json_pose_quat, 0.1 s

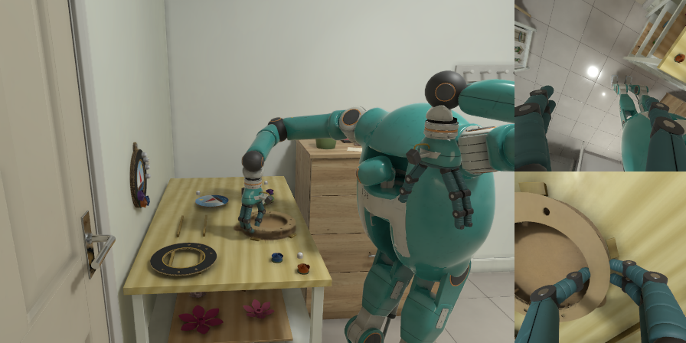R 397 -319 35, 0 -1 -100, 91 41 0, 24, tips 0 -22 145, 12 20 146, -12 20 146. L 307 321 314, -1 0 -100, 0 -100 0, 126, tips 0 75 145, 12 -74 147, -12 -74 147. Base. Camera 975 855 619, -43 -86 -28, -89 45 0
{"right": {"position": [0.397, -0.319, 0.035], "rotation": [0.002, 0.542, 0.840, -0.003], "gripper": 0.024, "thumb": [0.000, -0.022, 0.145], "index": [0.012, 0.020, 0.146], "middle": [-0.012, 0.020, 0.146]}, "left": {"position": [0.307, 0.321, 0.314], "rotation": [0.000, -1.000, -0.002, 0.005], "gripper": 0.126, "thumb": [0.000, 0.075, 0.145], "index": [0.012, -0.074, 0.147], "middle": [-0.012, -0.074, 0.147]}, "base": [0.000, 0.000, 0.000]}

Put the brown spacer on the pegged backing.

{"right": {"position": [0.398, -0.318, 0.034], "rotation": [-0.003, 0.546, 0.838, -0.006], "gripper": 0.009, "thumb": [0.000, -0.014, 0.143], "index": [0.012, 0.015, 0.145], "middle": [-0.012, 0.015, 0.145]}}
